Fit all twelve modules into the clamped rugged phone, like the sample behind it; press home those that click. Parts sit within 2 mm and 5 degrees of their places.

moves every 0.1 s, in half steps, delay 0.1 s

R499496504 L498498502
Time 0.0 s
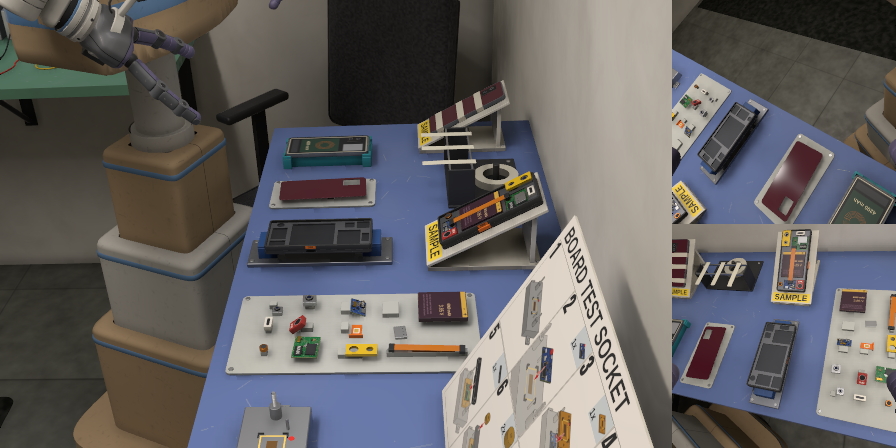C531 R446607532568567528515524404126t500426646i500574647e352535543 L476614643458567439445535576126t500575646i500426647e510585737

R499502504e499512494 L498504502e501514494
R498516502e492536491 L499518504e500538490
R498532502e490556490 L499532504e499558486
R498536502e490562490 L498536502e501562484
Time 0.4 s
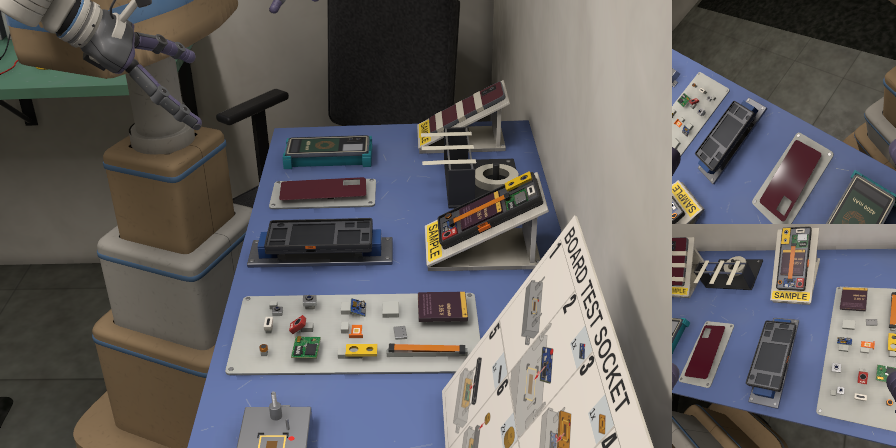C531 R446610532568567528515524404126t500426646i500574647e351538542 L476617643458567439445535576126t500575646i500426647e510588736

R498530502e490552492 L498528502e501552485
Re493534493 L498514502e500532488
hold
R497496505
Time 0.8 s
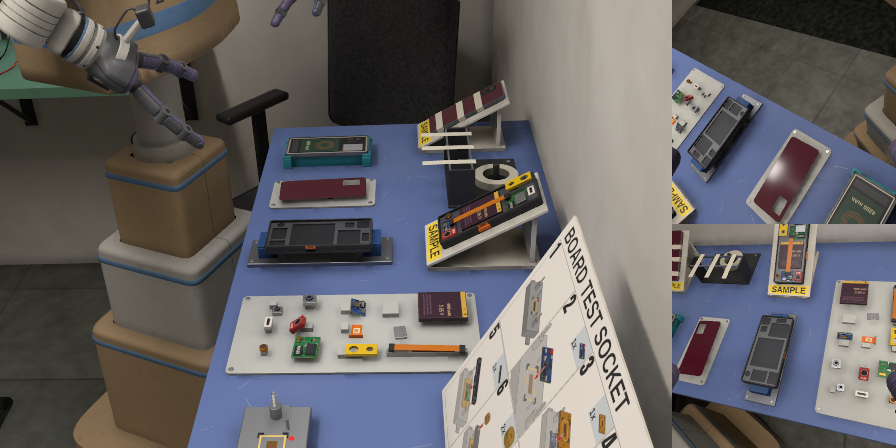C531 R446615532569567528515524404126t500426646i500574647e348549541 L476622643457567439445535576126t500575646i500426647e510599733

hold
hold
hold
B499497504
B498492513
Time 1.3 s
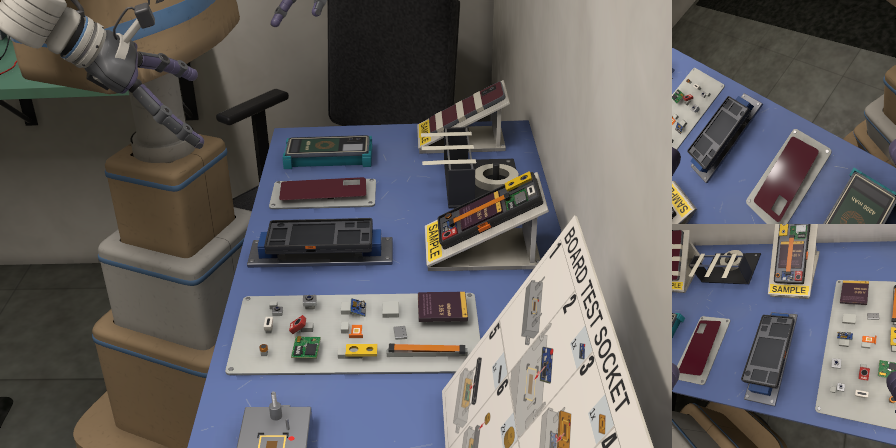C531 R446615532568567528515524404126t500426646i500574647e348549541 L476622643458567439445535576126t500575646i500426647e510599733

B496486525
B495479536
B493472546
B492467555
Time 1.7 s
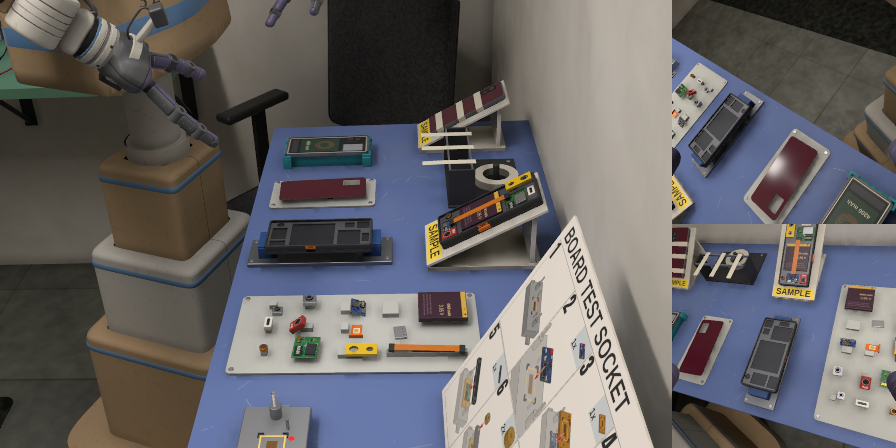C531 R451615531566568532521524405126t500426646i500574647e352549533 L474622644462567436440535572126t500575646i500426647e502599736

B491462563
R498498500 B490458569
B490455574
B490453578
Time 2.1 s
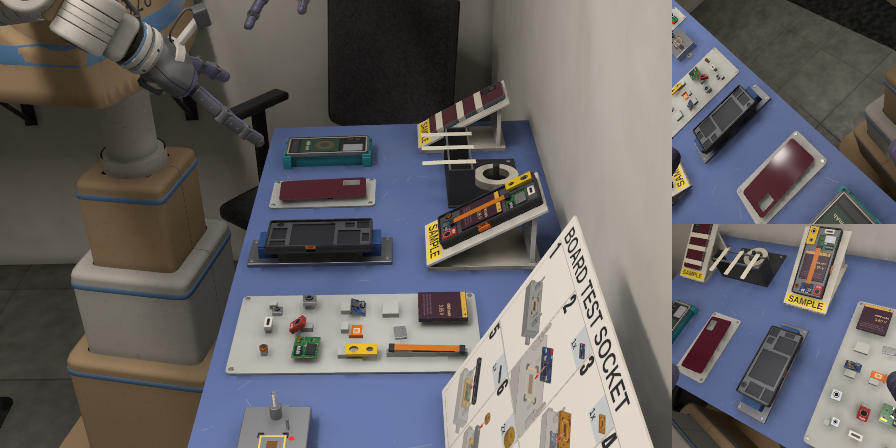C531 R463615529559567544538524411126t500426646i500574647e366549513 L465622644474567430428535560126t500575646i500426647e477599740

B490451582
B490452581
B489451581
B490454576
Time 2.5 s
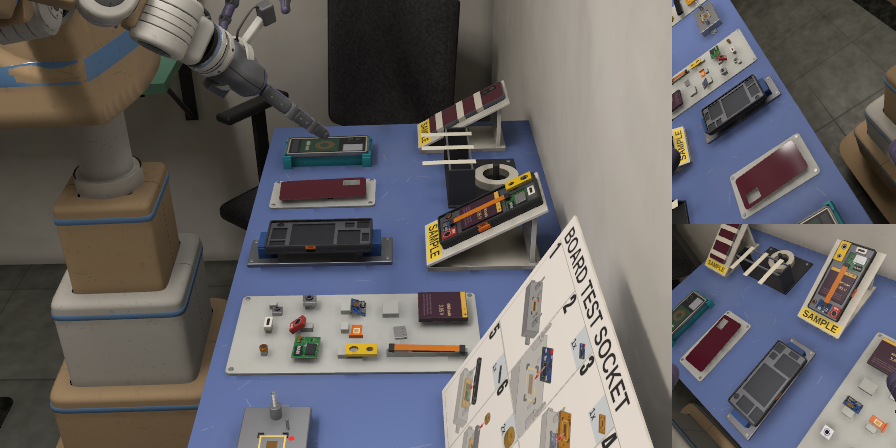C531 R481615531547567557558524422126t500426646i500574647e390549492 L456622643491567426416535542126t500575646i500426647e444599738

B490456572
B491461565
B492466558
B493471549
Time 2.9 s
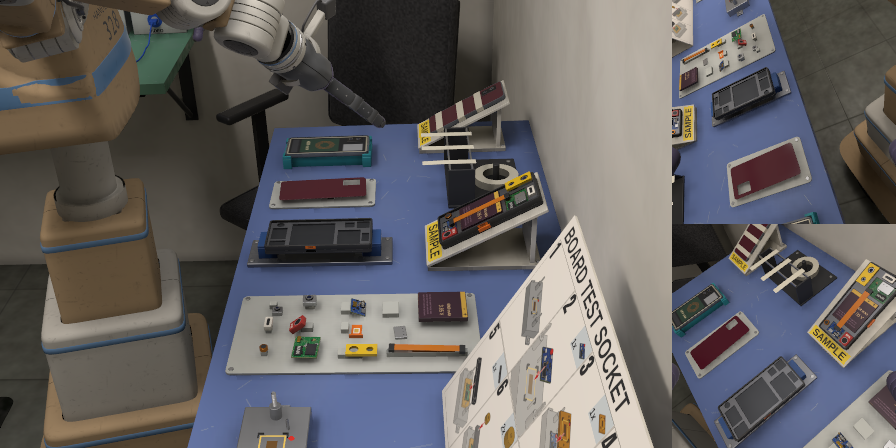C531 R496615535534567565573524437126t500426646i500574647e415549478 L447622639507567426409535523126t500575646i500426647e415599730

B494476540
B495482529
B497489518
hold
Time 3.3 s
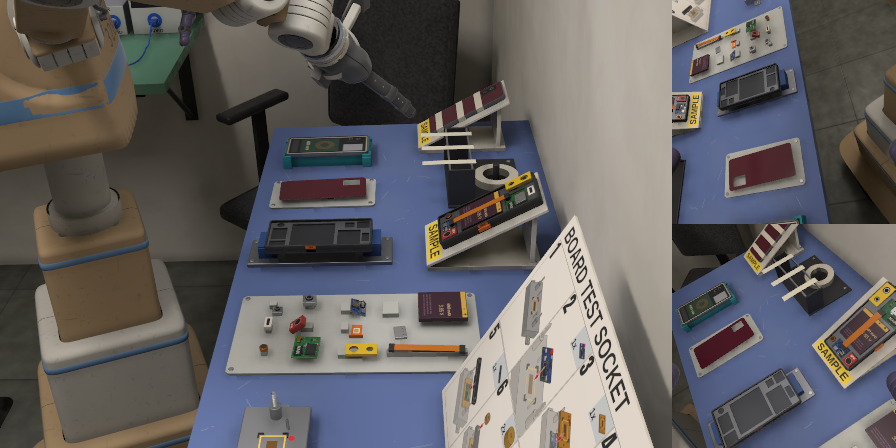C531 R503615539526567569581524446126t500426646i500574647e431549473 L443622636516567427407535512126t500575646i500426647e400599723

hold
hold
hold
hold
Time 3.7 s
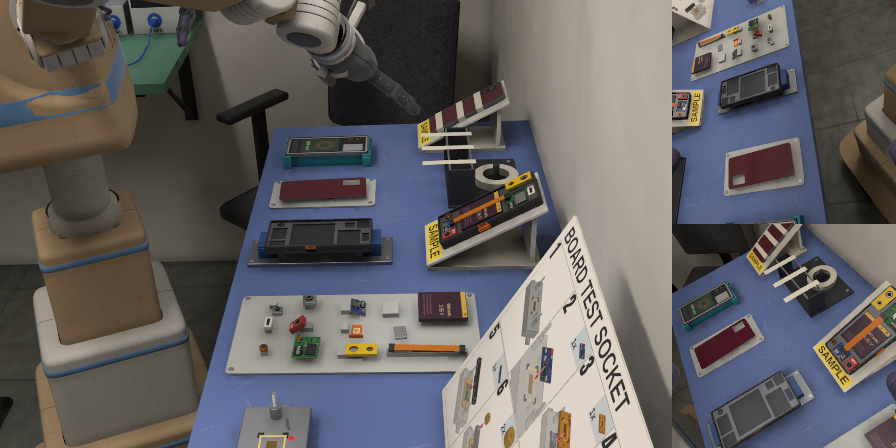C531 R504615540525568569581524447126t500426646i500574647e432549473 L442622637517567427407535510126t500575646i500426647e398599722

hold
R497500496500504502500
R502506487501510504500
R505516475504520507500e495522485
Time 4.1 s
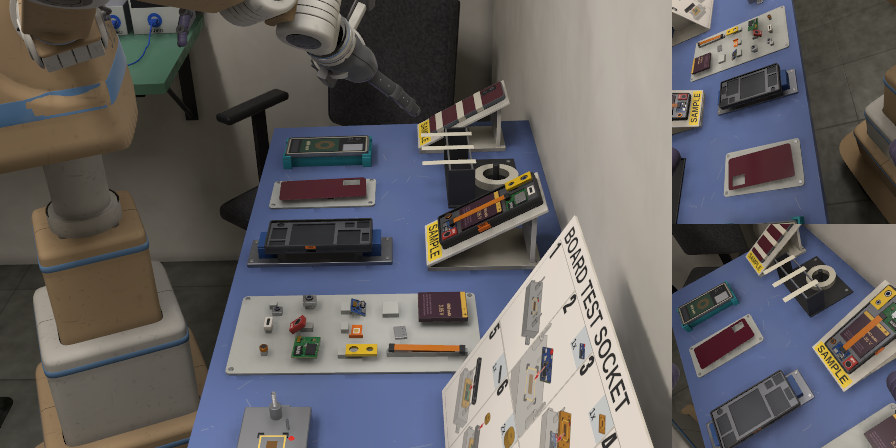C531 R504616539526567569580525446126t500426646i500574647e432549472 L442622636517567428407535510126t500575646i500426647e399599722

R508530460505530513500e491536475
R507544452507538517500e488548472
R504560450507544523500e490556471
R499576455508548529500e496568472
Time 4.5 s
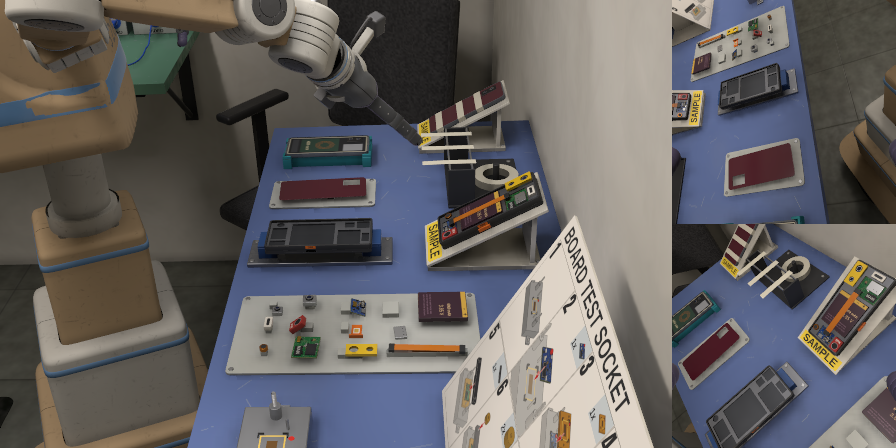C531 R507622531533567566566534433126t500426646i500574647e430555468 L442622636517567427407535510126t500575646i500426647e399599722

R491590467507548533500e503576475
R482602483505544538500e513582481
R476608501500540539500e527582493
R468608514494534540500e536582499
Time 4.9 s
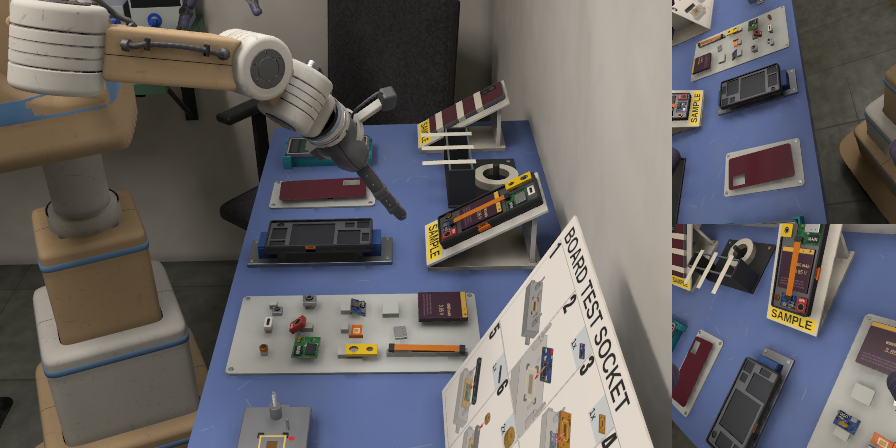C531 R506641524537572558530550419126t500426646i500574647e430571463 L442622636517567427407535510126t500575646i500426647e398599722

R463602528489526537500e549574511
R463592532482518532500
R465578529475514527500
R471560520469508520500e566544536
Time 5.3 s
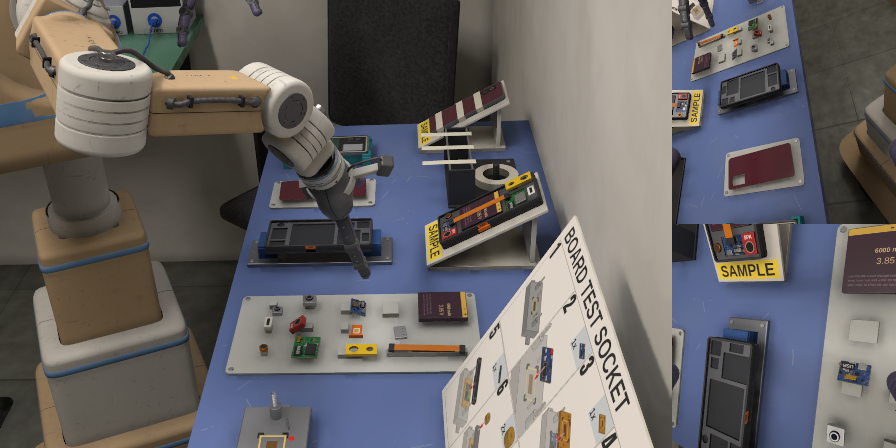C531 R499664528527585546500548412126t500426646i500574647e438586464 L442622636517567428407535510126t500575646i500426647e398599722

R482544510464504513500e569524541
R495526497462502503500e568498544
R506510487463500497500e560490545
R512496479466498494500e549486539
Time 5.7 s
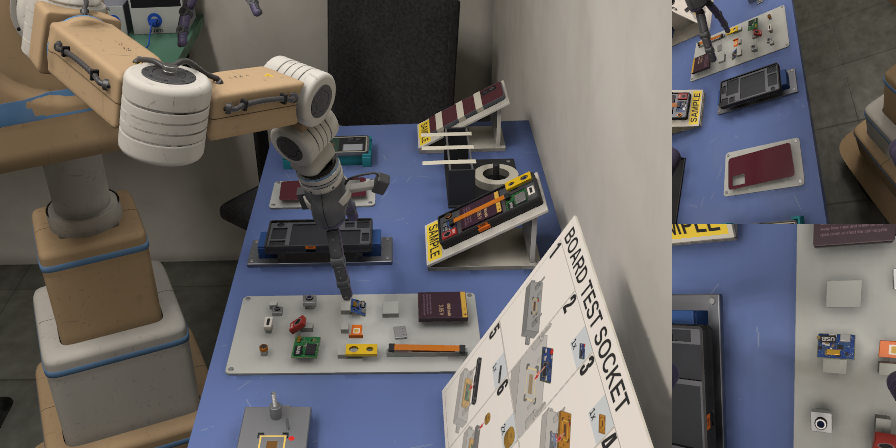C531 R495675529519595523492525404126t500426646i500574647e451591472 L442622636517567428407535510126t500575646i500426647e399599722

R514492477470498494500e542482537
R515488481474498493500e534484528
R511488485482500493500e525486522
R507490493489500496500e515494513
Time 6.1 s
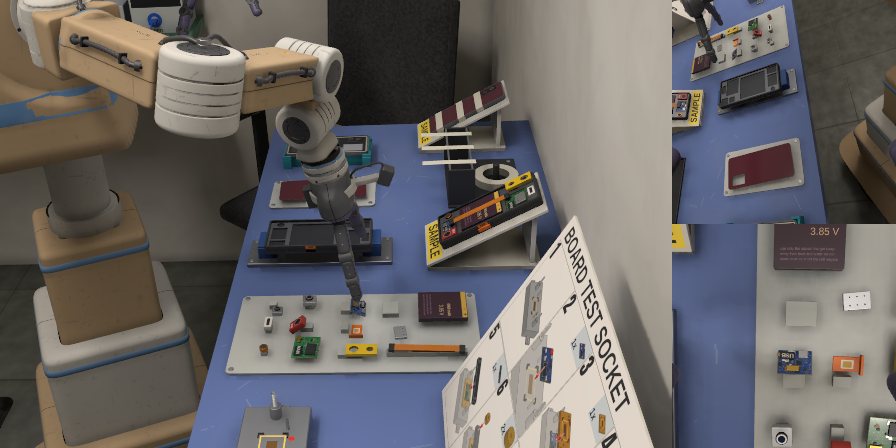C531 R499674524523597502494504400126t500426646i500574647e459587479 L442622636517567428407535510126t500575646i500426647e399599722

R500494498e509498506
hold
hold
hold
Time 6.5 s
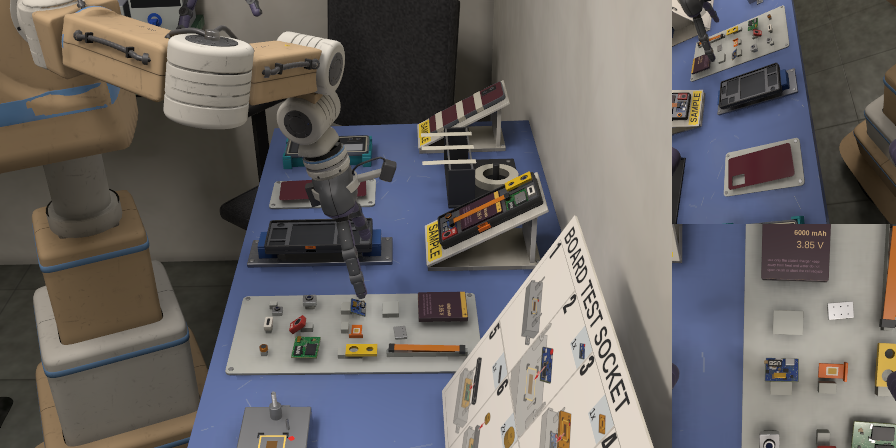C531 R500674523525597498494499400126t500426646i500574647e461586480 L442622636517567428407535510126t500575646i500426647e399599722

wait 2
R496494501
hold
R496494503
R496496503
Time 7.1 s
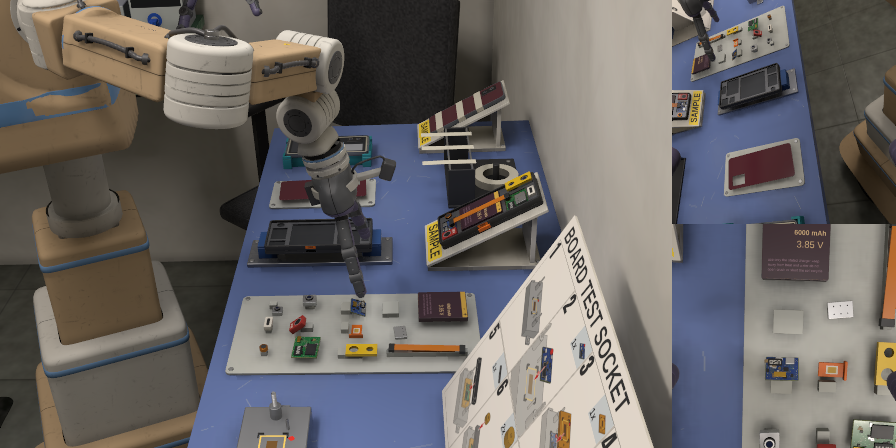C531 R500673523525597498494499400126t500426646i500574647e461586480 L442622636517567427407535510126t500575646i500426647e399599722

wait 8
R498496500500500498500
hold
R496498501
R496498501500500502500t500512500i500488500
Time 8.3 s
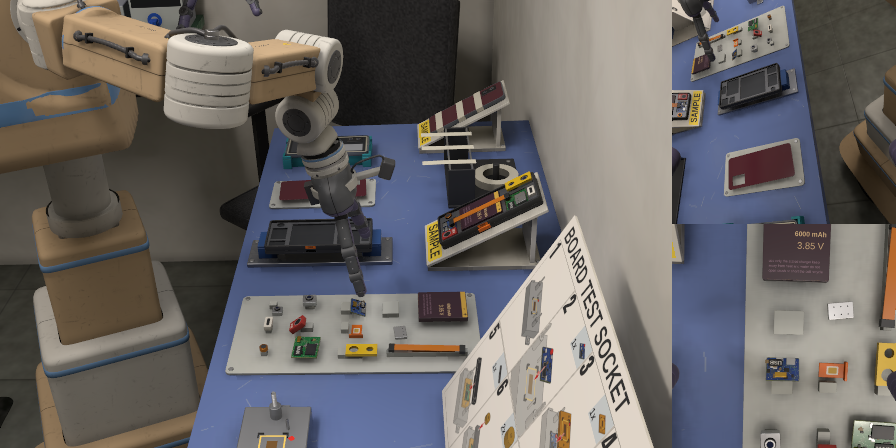C531 R500673523526597497494499400126t500426646i500574647e461586480 L442622636517567427407535510126t500575646i500426647e399599722

R498498500501500504500
R498500500500498510500t500511500i500489500
R498504500501498516500t500507499i500490499
R498506500502500520500t500506500i500489500
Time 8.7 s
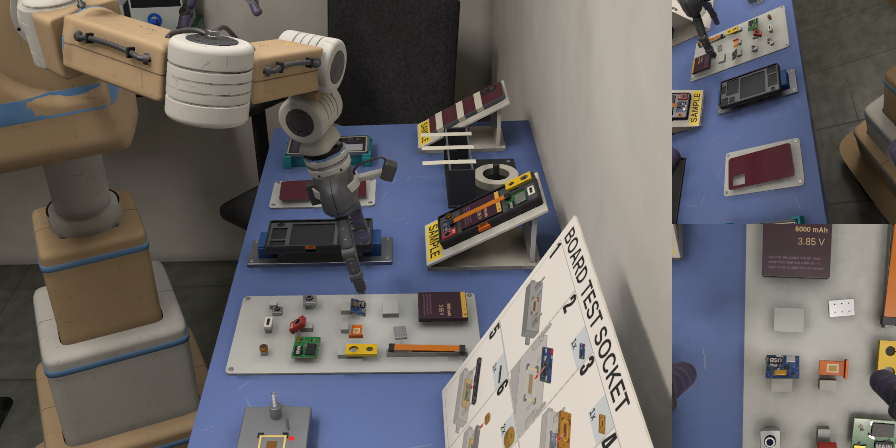C531 R500674523522598498494499400108t500437646i500562647e462586481 L442622636517567428407535510126t500575646i500426647e399599722

R498510500501500524500t500505500i500489500
R500512500499500527500t500506500i500488500
R500514498500500529500t500507500i500489496
R498516498502500530500t500508500i500489492e536498546
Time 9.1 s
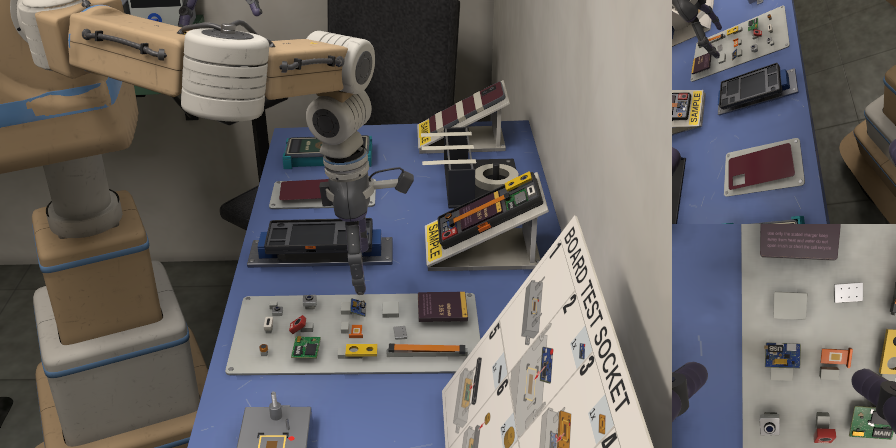C531 R499676523505600499495499400088t500444646i500549647e466586485 L442622636517567428407535510126t500575646i500426647e399599722

R498518500502500532500t500508500i500487485e538498558
R498520500502500530500t500508497i500488487e539502564
R498522500502500528500t500508494i500489491e538508570
R500522498501500524500t500508491i500497497
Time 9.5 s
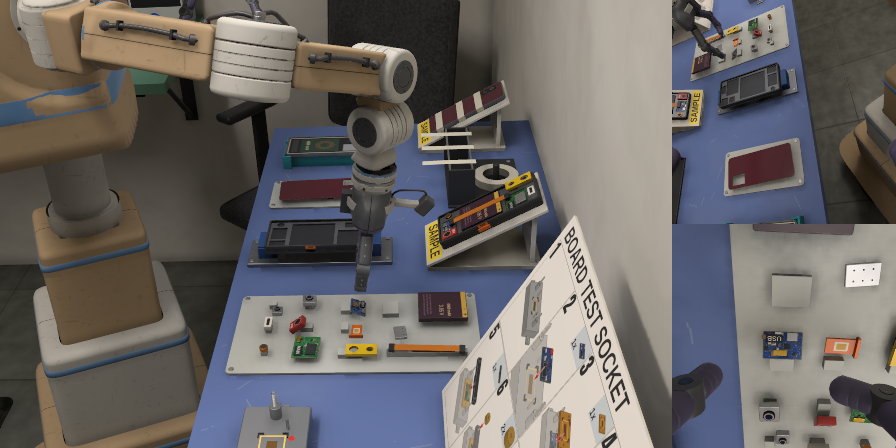C531 R499681523482598500495499400061t500455646i500532634e473587496 L442622636517567428407535510126t500575646i500426647e399599722

R500524498500500522500t500511488i500496499
R496526499500502518500t500511489i500498500
R498528500499502515500t500509493
R498526500500500510500t500506499i500496499
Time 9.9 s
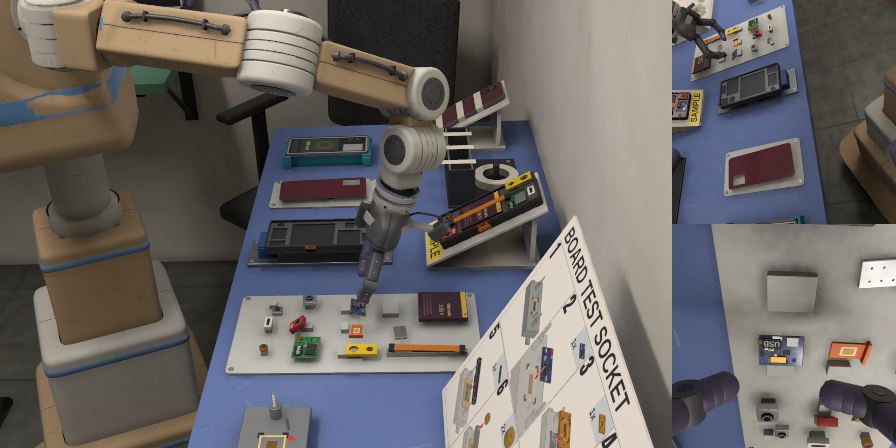C531 R499687522465594501494499400043t500468633i500527631e478591510 L442622636517567428407535510126t500575646i500426647e399599722

R498522502501500506500t500507501i500481491
R498516500t500497500i500500501e502520530
Rt500503497i500499500e503506514
Rt500499499i500510504
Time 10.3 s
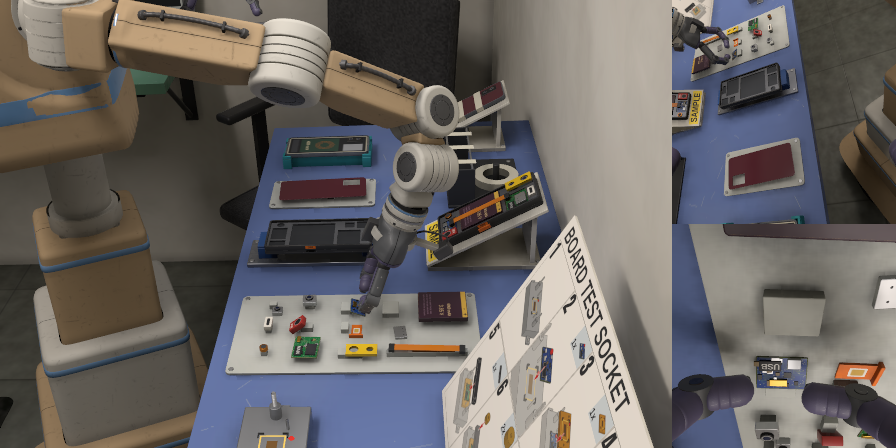C531 R499692523460591502494499400025t500475631i500516626e480598520 L442622636517567428407535510126t500575646i500426647e399599722

hold
hold
hold
hold
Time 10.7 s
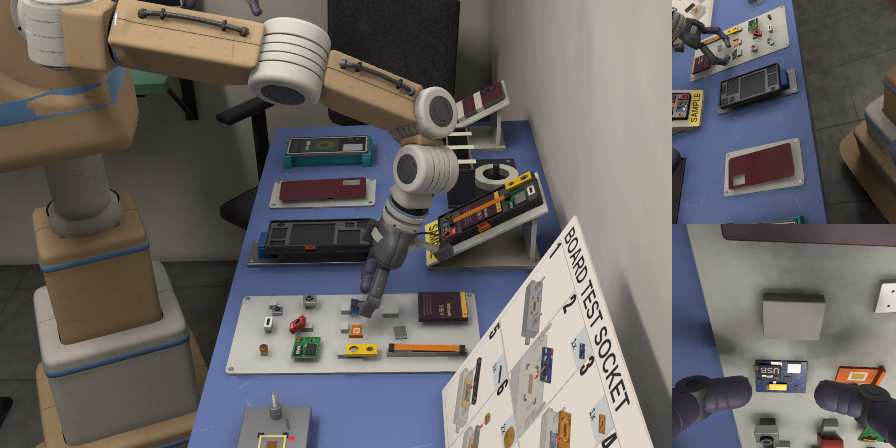C531 R499692522460592502494499400035t500474630i500525630e480598520 L442622636517567427407535510126t500575646i500426647e398599722

R492496500
hold
R494496499
hold
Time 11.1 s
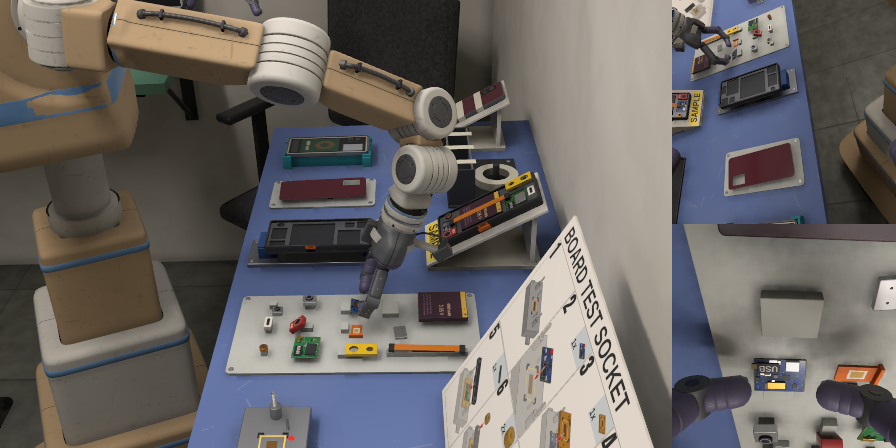C531 R499692522460592502494499400036t500474630i500526630e480597519 L442622636517567427407535510126t500575646i500426647e398599722

hold
R490504502500498498500
R489510504501500496500
R488510502
R492508502502500498500
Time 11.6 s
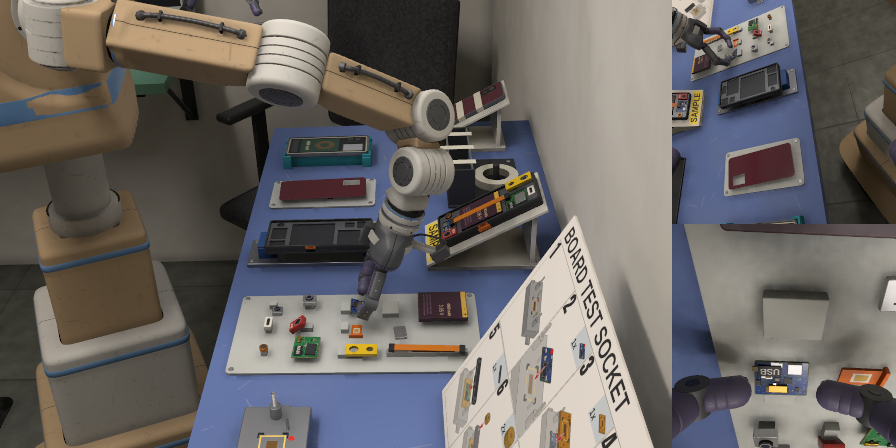C531 R498694523461592502494499400036t500474630i500526630e479597517 L442622636517567427407535510126t500575646i500426647e398599722

R494504501
hold
hold
Rt500507499i500495500
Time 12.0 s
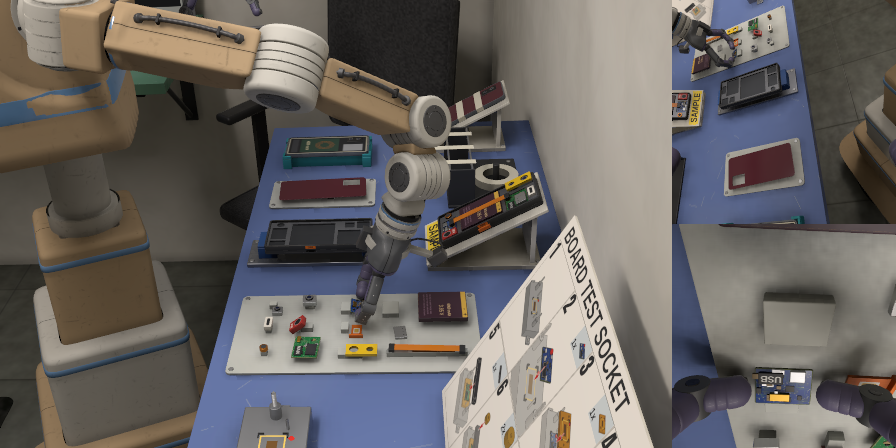C531 R498695523462592502495500400036t500474630i500526630e479598516 L442622636517567427407535510126t500575646i500426647e398599722

hold
Rt500506500
Rt500498500i500499500
Rt500500499i500496499
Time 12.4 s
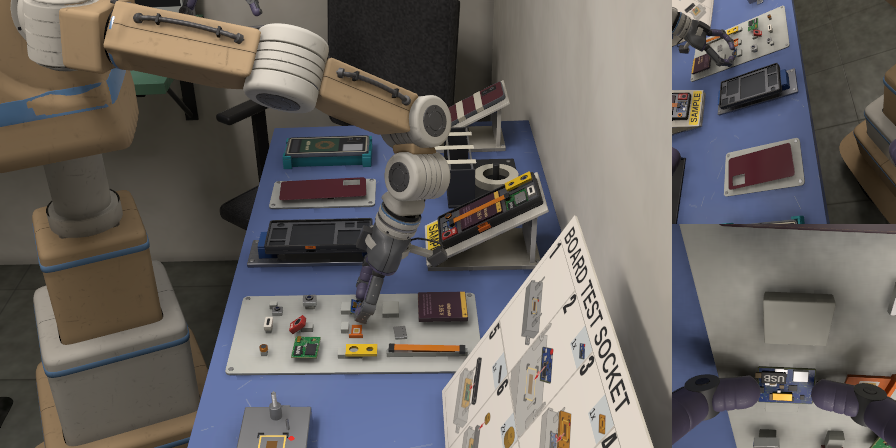C531 R498695523462592502494500400028t500478631i500523631e479598516 L442622636517567427407535510126t500575646i500426647e398599722

Rt500501498i500494498
R496496501i500495498
R500486500t500504499i500494498
R502476502500502500500t500505498i500493497
R499468504496508499500t500506498i500492497
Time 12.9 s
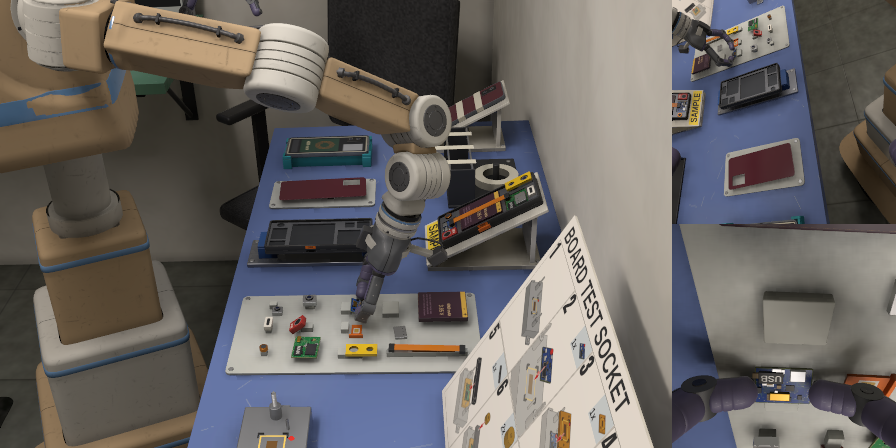C531 R498695523462592502495500400028t500477630i500521630e479597516 L442622636517567427407535510126t500575646i500426647e398599722

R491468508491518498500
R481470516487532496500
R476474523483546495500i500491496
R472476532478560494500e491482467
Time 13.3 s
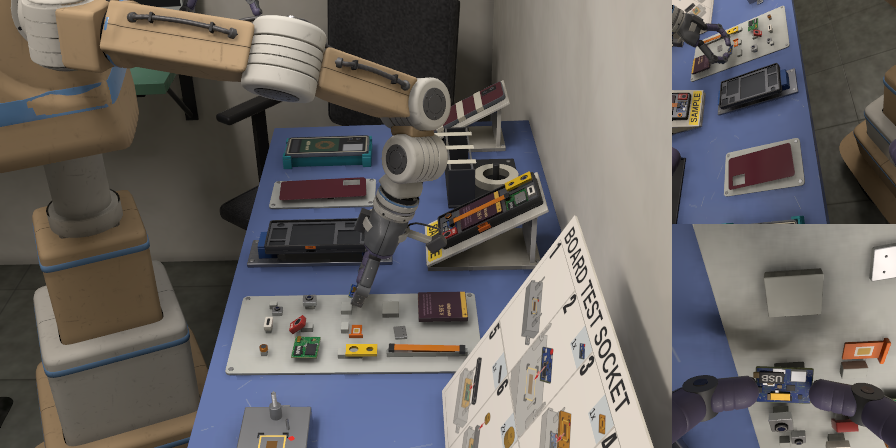C531 R497689525464593502481495402027t500478630i500522631e478593511 L442622636517567427407535510126t500575646i500426647e398599722

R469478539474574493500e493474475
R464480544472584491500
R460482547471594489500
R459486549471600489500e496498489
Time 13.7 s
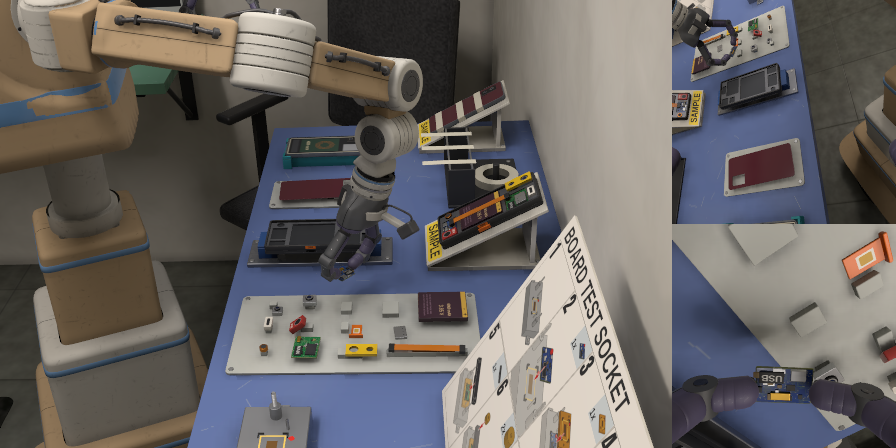C531 R491685532470595502436481426027t500478630i500522631e476589503 L442622636517567427407535510126t500575646i500426647e399599722

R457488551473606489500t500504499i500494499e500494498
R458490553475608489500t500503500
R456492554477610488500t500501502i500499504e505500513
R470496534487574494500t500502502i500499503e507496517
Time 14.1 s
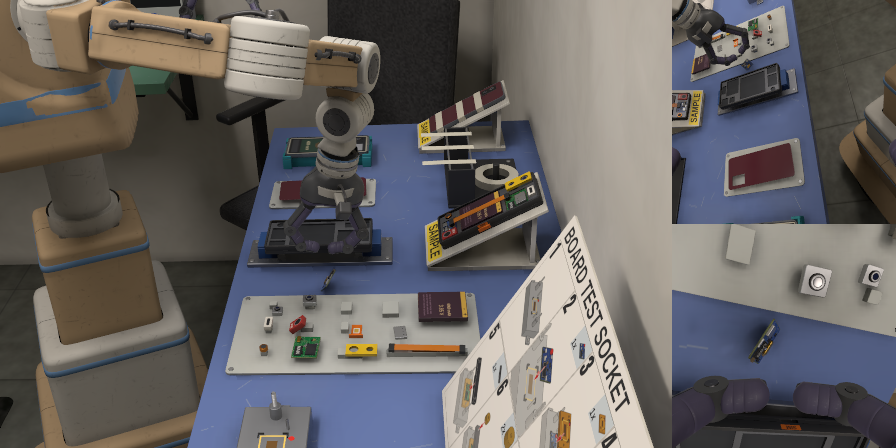C531 R483683543480598501402481494011t500484628i500512627e475589501 L442622636517567427407535510126t500575646i500426647e399599722

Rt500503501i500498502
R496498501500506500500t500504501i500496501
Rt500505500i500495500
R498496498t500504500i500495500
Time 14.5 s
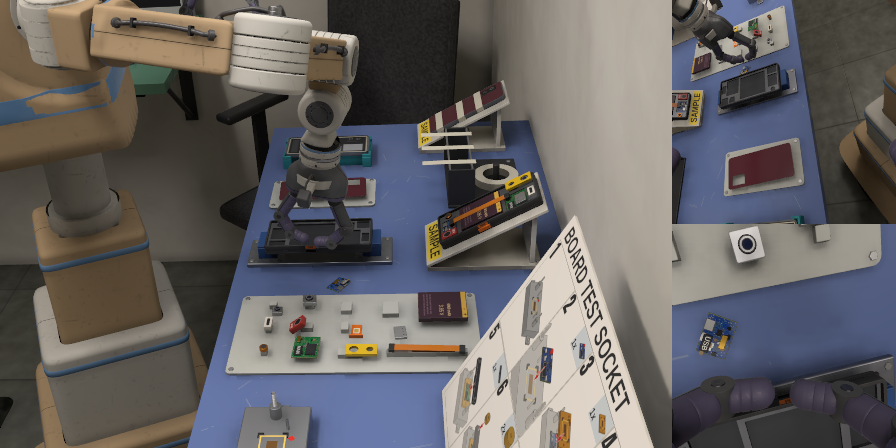C531 R480683548484599501405484527007t500487630i500510630e476588503 L442622636517567427407535510126t500575646i500426647e398599722

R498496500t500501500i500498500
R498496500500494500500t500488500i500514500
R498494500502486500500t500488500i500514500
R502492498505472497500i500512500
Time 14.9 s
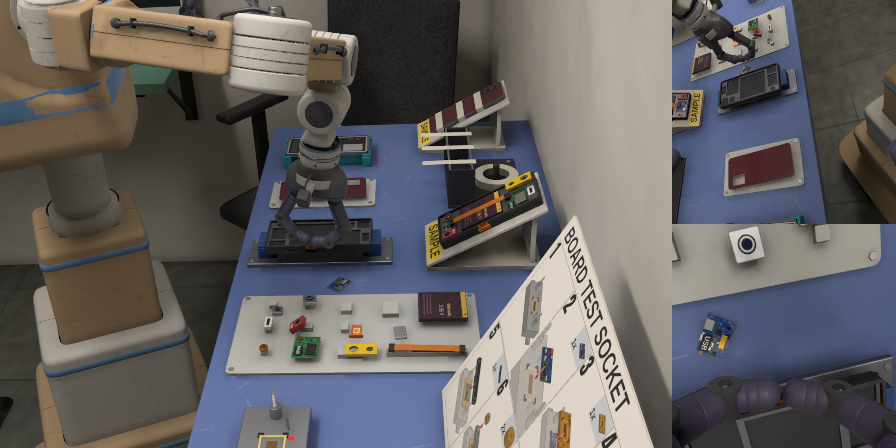C531 R480682547484599501405484526004t500488630i500509631e476588503 L442622636517567427407535510126t500575646i500426647e398599722

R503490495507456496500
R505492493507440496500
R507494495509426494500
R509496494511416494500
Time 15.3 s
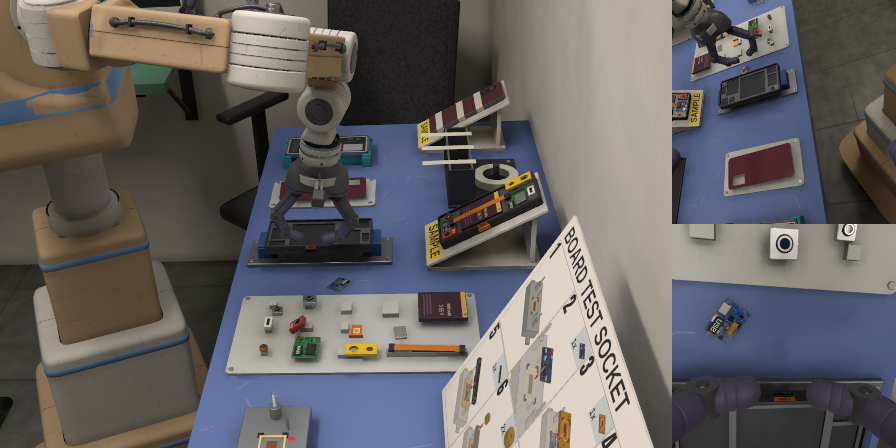C531 R481681547485599501401485495025t500479630i500521631e476587502 L442622636517567427407535510126t500575646i500426647e398599722

R511498492511408494500
R510500490511398494500e500488502
R511500492511394492500e502484502
R511502492511394492500
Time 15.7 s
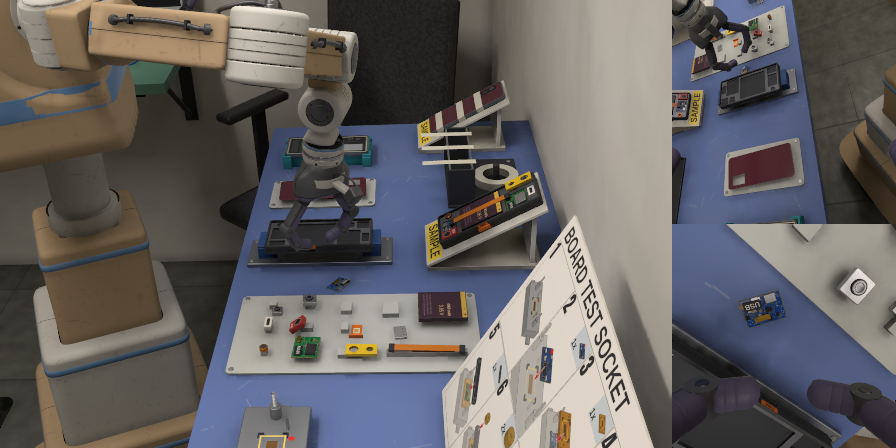C531 R484681545489599500425492434026t500478630i500521631e475585501 L442622636517567427407535510126t500575646i500426647e398599722

R511504492509396492500
R511508492507396493500
R511510494505402493500
R511512492503404493500
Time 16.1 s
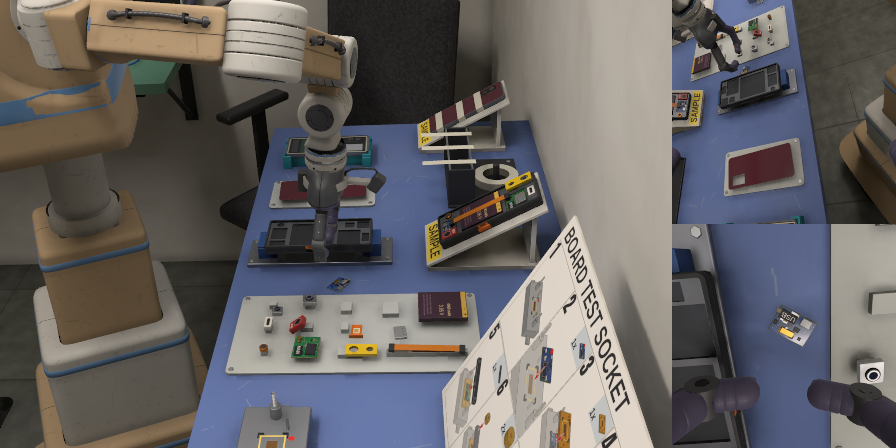C531 R487683543494600501491500400026t500478630i500521631e475584501 L442622636517567427407535510126t500575646i500426647e398599722

R509512492503412495500
R507516493501424496500e500512500 Le500500500
R505518495501434496500
R503520495501446496500
